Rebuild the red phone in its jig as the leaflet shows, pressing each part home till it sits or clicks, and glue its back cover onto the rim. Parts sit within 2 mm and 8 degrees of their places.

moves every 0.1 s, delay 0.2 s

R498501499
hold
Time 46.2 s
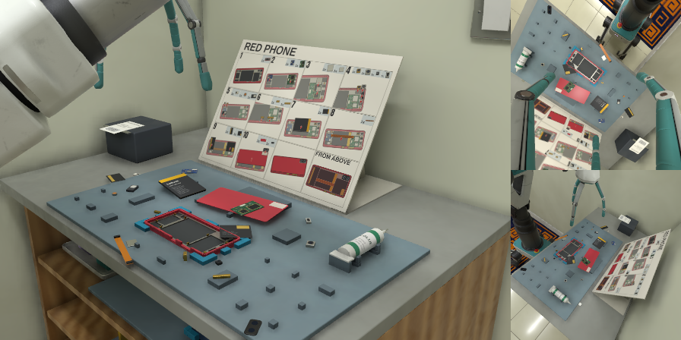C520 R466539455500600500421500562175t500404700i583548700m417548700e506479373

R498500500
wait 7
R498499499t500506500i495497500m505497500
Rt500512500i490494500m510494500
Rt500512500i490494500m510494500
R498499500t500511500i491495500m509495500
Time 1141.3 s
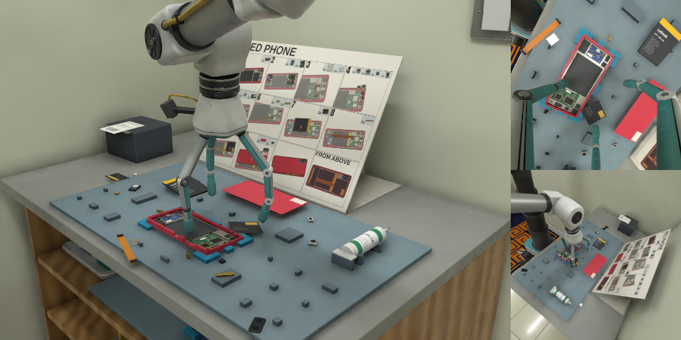C520 R488593447497599511566493575123t500432700i559534700m441534700e514487356

R495501500500492500500
R497500500
hold
hold
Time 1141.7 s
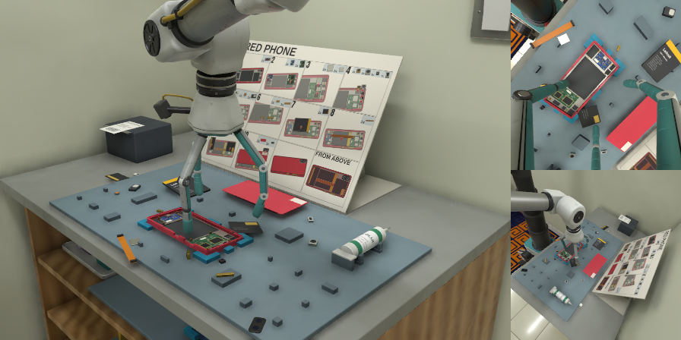C520 R486592448495599511553494584124t500432700i559534700m441534700e515486358

R498502500500500498500
R497503499501500497500
R497504499502500496500
R497504499503500496500
R497504499503500496500
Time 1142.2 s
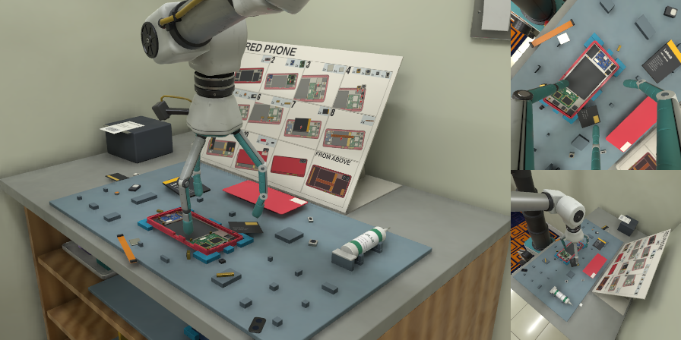C520 R486593448496599511553492584124t500432700i559534700m441534700e514486358

R496504498502500496500
R497504498502500496500
R497504499501500496500
R498504499501500497500
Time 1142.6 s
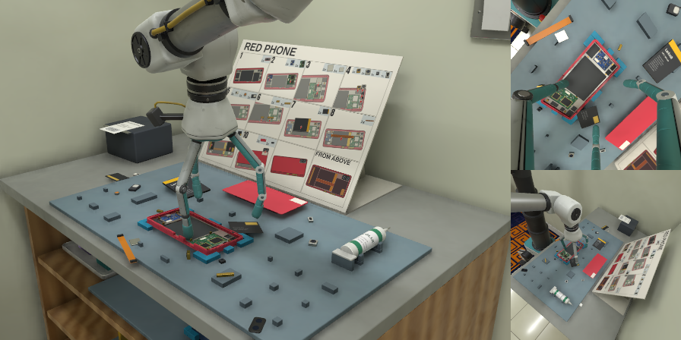C520 R485594448501599514553488584124t500432700i559534700m441534700e514488357

R498504500501500497500
R498505499
R498506499501500498500
hold
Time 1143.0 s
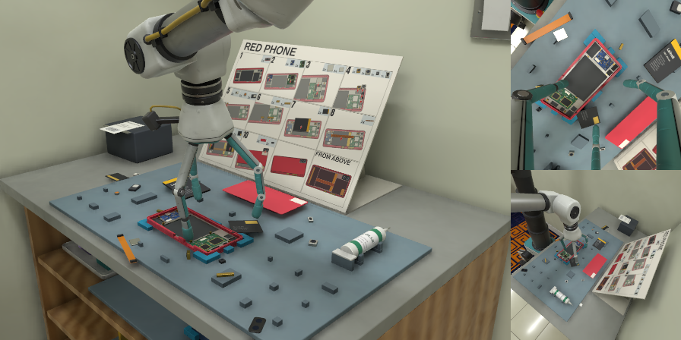C520 R485594448504599515552485584124t500432700i559534700m441534700e514489357

Rt500499500
hold
hold
hold
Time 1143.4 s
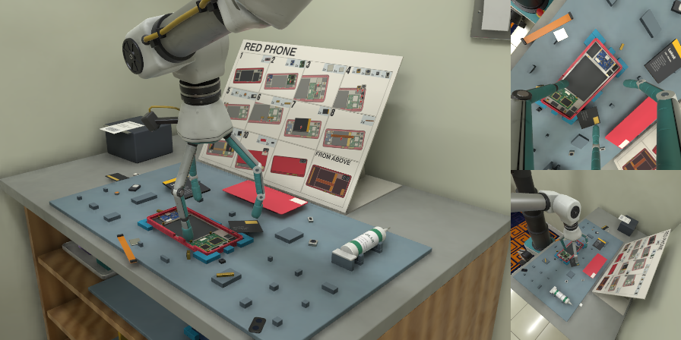C520 R485594448504599514552485584124t500432699i559534700m441534700e513489358

hold
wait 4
Rt500498501
hold
hold
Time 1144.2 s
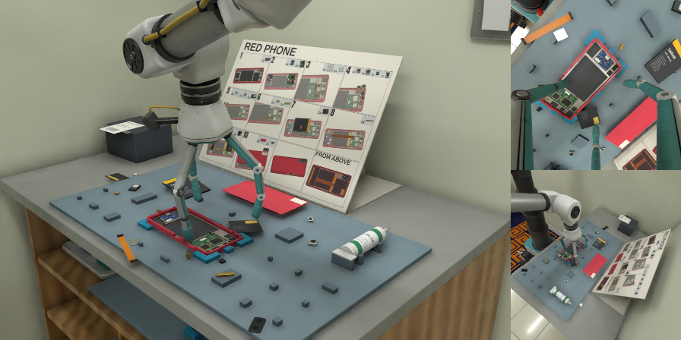C520 R485594448504599514552486584124t500432699i559534700m441534700e513489358

Rt500498500
hold
hold
hold
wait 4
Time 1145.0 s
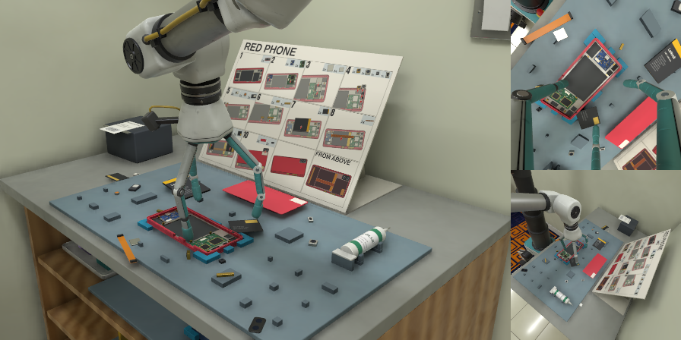C520 R485594448504599514552486584124t500432699i559534700m441534700e513489358

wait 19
Rt500498501
hold
hold
hold
hold
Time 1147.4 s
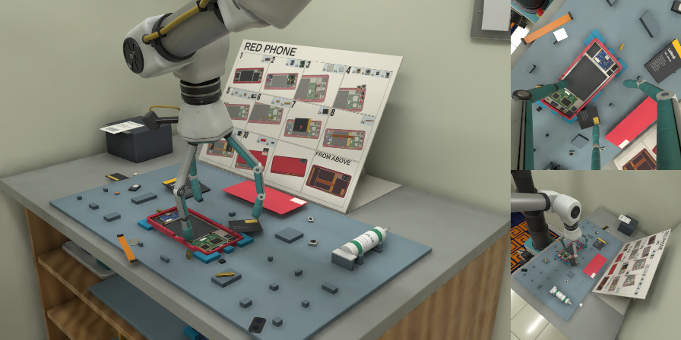C520 R485594448504599514552486584124t500432700i559534700m441534700e513489358

Rt500497500
hold
hold
hold
hold
Rt500498500
Rt500498499
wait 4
Rt500498501
hold
hold
hold
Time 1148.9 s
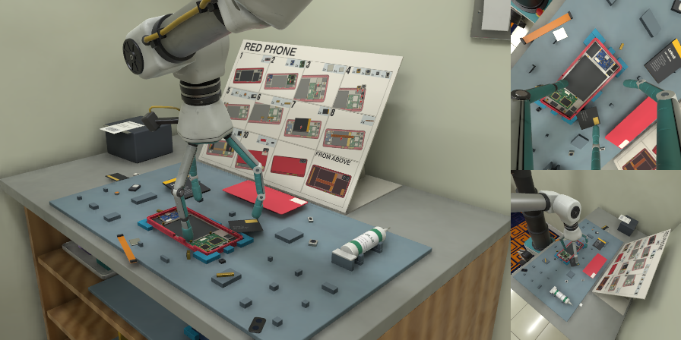C520 R485594448504599515552485584124t500432699i559534700m441534700e513489358

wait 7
R498505499
R499504499501501500500
R499503499501501501500
R499502499501500502500
R499500499500500502500
R499499500500500502500
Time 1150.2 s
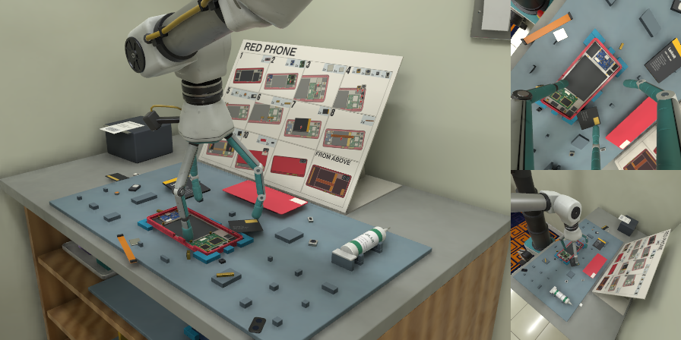C520 R485594448503599514553487584124t500432700i559534700m441534700e513489358

R500498500499500503500
R500497501499500503500t500501500
R500497500498500504500
R499497501
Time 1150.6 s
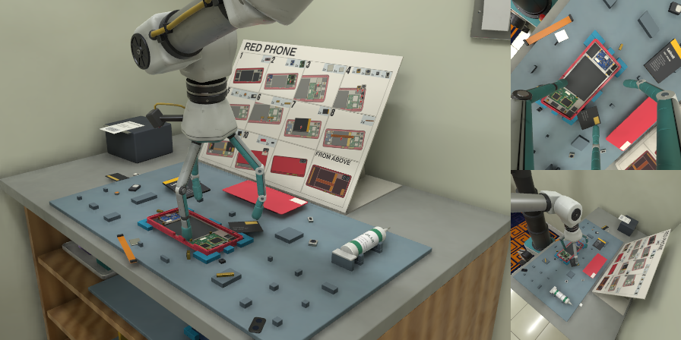C520 R485594448500599513553489584125t500430700i559534700m441534700e514488357

R499498500499500502500t500501500
hold
hold
R499500500
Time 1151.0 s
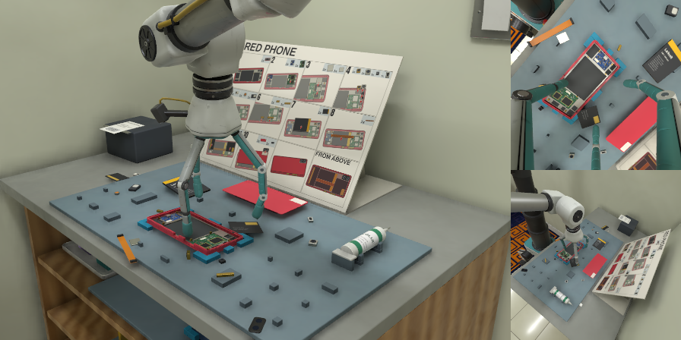C520 R486593448497599512553492584124t500431700i559534700m441534700e514487358

hold
hold
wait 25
R498501500497500499500
R498502501495500498500
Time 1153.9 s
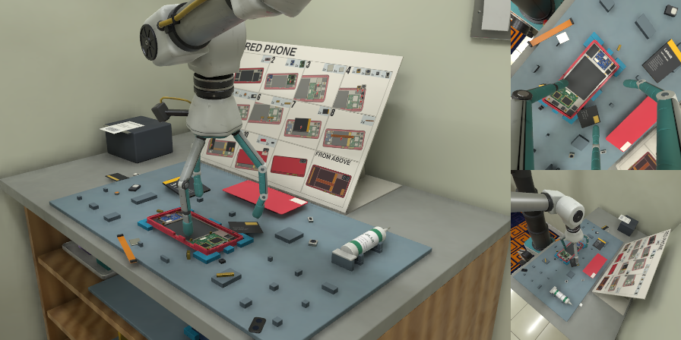C520 R486593448496599512553492584124t500431700i559534700m441534700e514487358

R497502502493500497500
R498501502493500497500
R498501502492500497500
R497501501492500497500
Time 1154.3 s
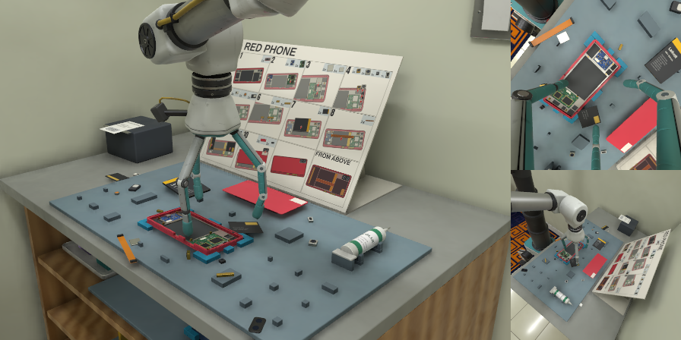C520 R486593448498600506553496585124t500431700i559534700m441534700e514487361

R497502502492500496500
R497502502492500496500e496499525
R498502502492500496500
R499502501493501496500
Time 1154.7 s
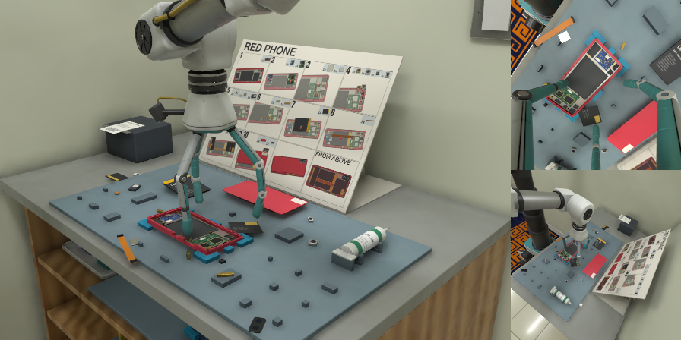C520 R485594448502600497553501585124t500431700i559534700m441534700e513487368

R497503501493500497500
R498503501494500497500
R497503502494500497500
R498503501494500497500
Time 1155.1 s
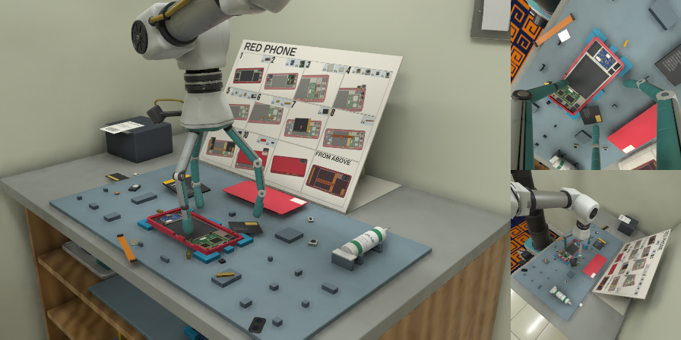C520 R486594448506599489554506584124t500431700i559534700m441534700e512487375

R498502501
hold
R499502499499500499500
hold
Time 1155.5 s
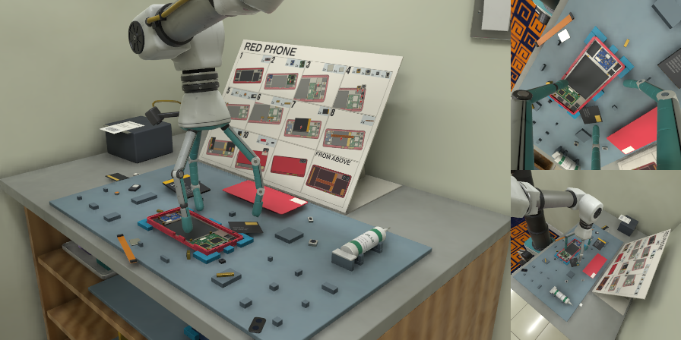C520 R485595449508598484554509584124t500431700i559534699m441534700e510488380

hold
hold
hold
hold
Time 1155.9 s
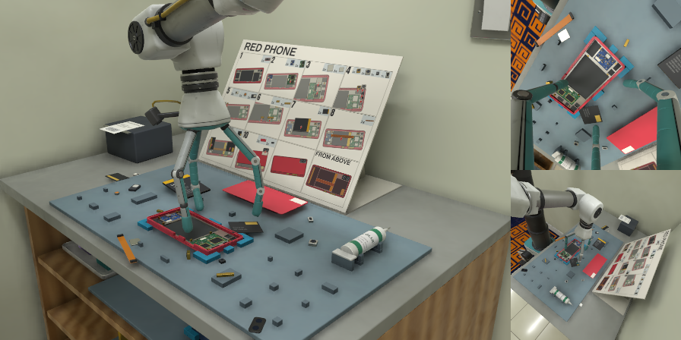C520 R485595449509598484554509584124t500431700i559534699m441534700e510488381

Ri500501500
hold
Ri501502500
hold
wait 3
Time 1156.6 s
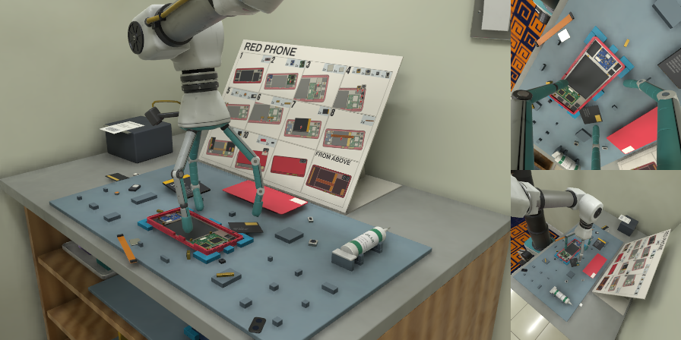C520 R485595449509598484554509584124t500431700i559534699m441534700e510488381

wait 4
Ri501502501
hold
hold
hold
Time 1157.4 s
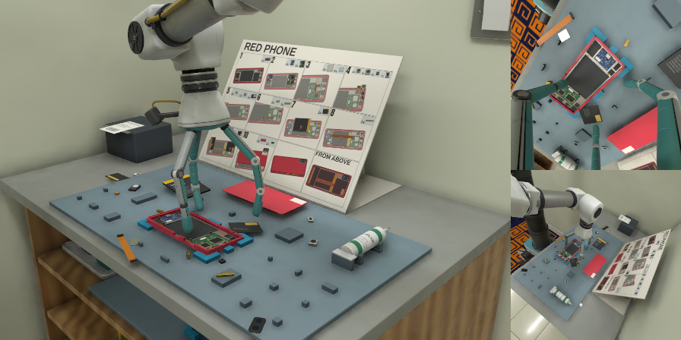C520 R485595449509598484553509584124t500431700i559534700m441534700e510488381

hold
hold
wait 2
Ri501503500
hold
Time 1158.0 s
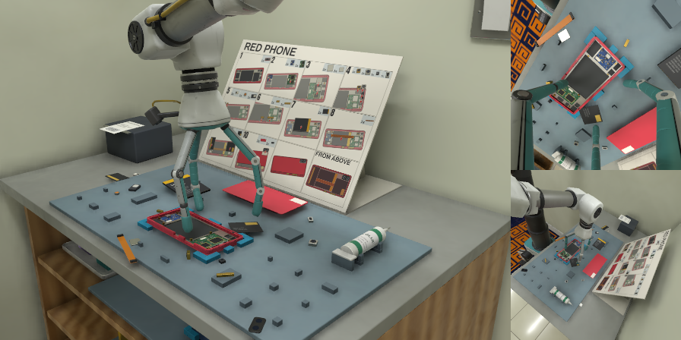C520 R485594449509598484553509584124t500431700i559534700m441534700e510488380

hold
hold
hold
hold
Ri502503499
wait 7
Ri501502501
hold
hold
R499502498500500500500
R499501498502500501500
R499500498503501501500
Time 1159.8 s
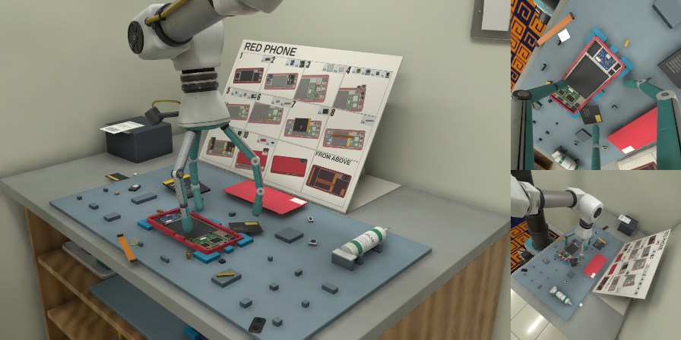C520 R485595449509598484553509584124t500431700i559534700m441534700e510488381

R499499498504501502500
R499499499i500500499
Ri499499500
Ri499498500
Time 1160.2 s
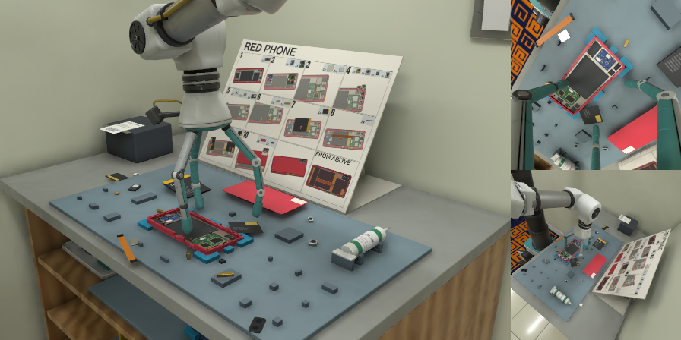C520 R485594448507599487554507584125t500431700i560536700m441534700e511488378

hold
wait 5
R498502500498500498500
R498503501496500497500
R498503501495500497500
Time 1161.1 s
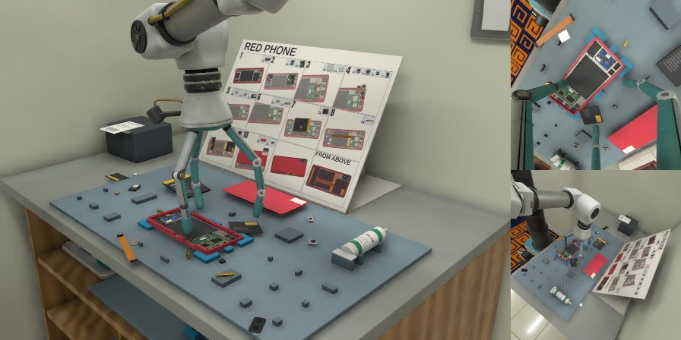C520 R485594448506599488554507584124t500431700i559534700m441534700e511488377

hold
hold
hold
hold
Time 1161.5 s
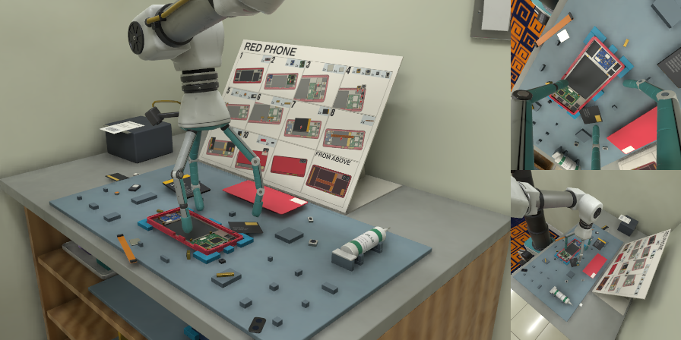C520 R485595449509598484554509584124t500431700i559534699m441534700e510488380

hold
Ri501501500
hold
hold
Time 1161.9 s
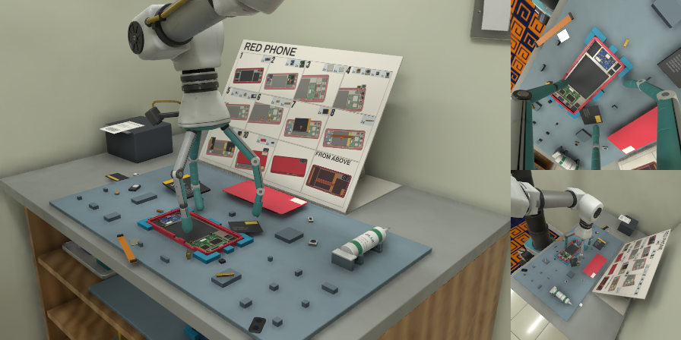C520 R485595449509598484554509584124t500431700i559534699m441534700e510488380

hold
hold
hold
hold
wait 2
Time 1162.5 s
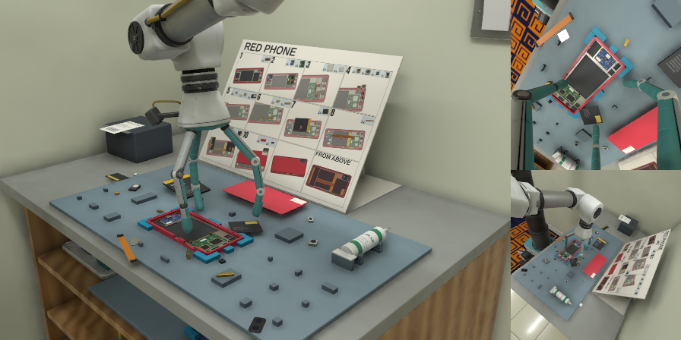C520 R485595449509598484554509584124t500431700i559534699m441534700e510488380

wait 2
Ri501501501
hold
R499502499500500500500
R499501498502500501500
R499500497504500502500
